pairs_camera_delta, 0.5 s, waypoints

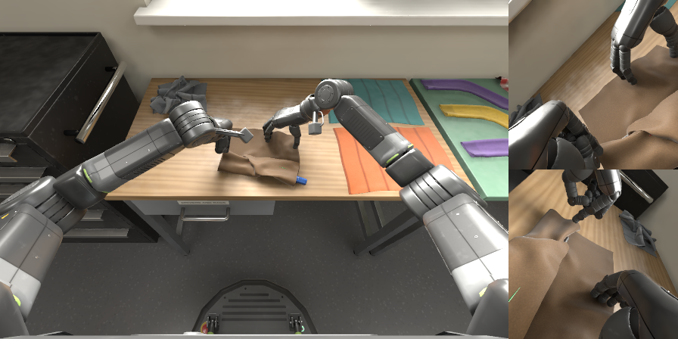R 87 -88 715, 0 56 83, -94 -29 19, 74, tips 15 3 125, 21 92 126, 4 92 125, -12 93 122, -28 94 107. L -83 -59 657, 0 56 83, -21 81 -55, 0, tips 21 -44 80, 17 -47 124, 6 -44 74, -10 -40 66, -22 -39 60. Base. Head 0 52. Camera 1338, 0 -56 -83

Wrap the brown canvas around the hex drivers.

R: position x=+1 y=-5 z=-7 rotation rx=+0.0 ry=-0.1 rz=+0.1 grip=+5 thumb thumb_x=+0 thumb_y=-4 thumb_z=+0 index index_x=+0 index_y=+2 index_z=+0 middle middle_x=+0 middle_y=+1 middle_z=+0 ring ring_x=+0 ring_y=+2 ring_z=+0 little little_x=+0 little_y=+2 little_z=-1 | L: position x=-2 y=-5 z=-8 thumb thumb_x=+0 thumb_y=+0 thumb_z=+0 index index_x=+0 index_y=-1 index_z=+0 middle middle_x=+0 middle_y=+0 middle_z=+0 ring ring_x=+0 ring_y=+0 ring_z=+0 little little_x=+0 little_y=+0 little_z=+0 | base forward=+0 left=+0 turn_left=+0.0 | head pan=-0.1 tilt=+0.0
